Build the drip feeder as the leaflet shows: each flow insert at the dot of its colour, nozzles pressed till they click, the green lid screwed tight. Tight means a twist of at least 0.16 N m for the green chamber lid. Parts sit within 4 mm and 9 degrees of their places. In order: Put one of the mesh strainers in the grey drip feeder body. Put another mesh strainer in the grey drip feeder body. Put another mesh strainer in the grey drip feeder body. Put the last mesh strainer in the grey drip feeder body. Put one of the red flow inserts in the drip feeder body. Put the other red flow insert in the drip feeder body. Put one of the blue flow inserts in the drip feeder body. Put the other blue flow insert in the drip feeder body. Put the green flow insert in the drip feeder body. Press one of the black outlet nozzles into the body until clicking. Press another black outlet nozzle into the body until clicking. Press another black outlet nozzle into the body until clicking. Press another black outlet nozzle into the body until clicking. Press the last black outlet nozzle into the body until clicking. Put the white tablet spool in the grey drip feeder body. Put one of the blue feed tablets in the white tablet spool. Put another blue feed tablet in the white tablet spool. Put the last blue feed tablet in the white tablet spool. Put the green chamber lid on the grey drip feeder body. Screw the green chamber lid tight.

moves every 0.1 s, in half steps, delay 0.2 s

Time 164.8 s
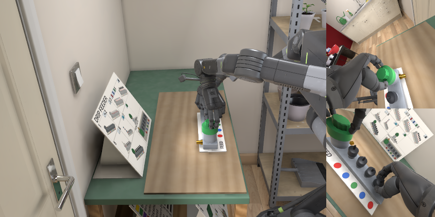C529 R535688587500600500404500471022t515527624i524563626m506565625r490543556l478542551e617667637 L533676536499600499474500597050t515486624i524420625m506421625r490459566l479461559e561602498

L501498497500494500500
hold
hold
L504498499
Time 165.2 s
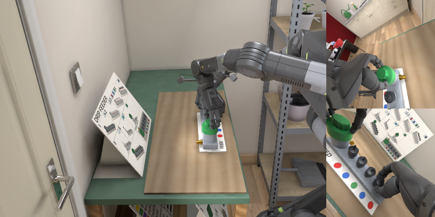C529 R535688587500600500404500471022t515527624i524563626m506565625r490543556l478542551e617667637 L532676536500600500466500594050t515486624i524420625m506421625r490459566l479461559e564599501

Lt500495500i500505500m500505500
L504498499500498500500e505496509
L501498497500496500500i500505500m500505500e504498507
Lt500496500i500505500m500505500e504498505
Li500505500m500504500
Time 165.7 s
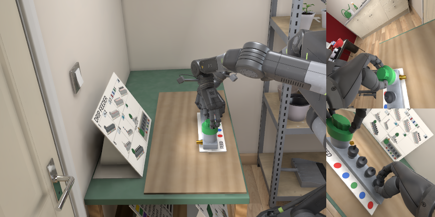C529 R535688587500600500404500471022t515527624i524563626m506565625r490543556l478542551e617667637 L533676536500600500465500594043t515482624i524424625m506424625r490459566l479461559e564599501

Lt500496500i500505500m500504500
Lt500501500i500505500m500504500
Li500505500m500504500
L503498497500520500500t500496500i499502500m500501500e498496494
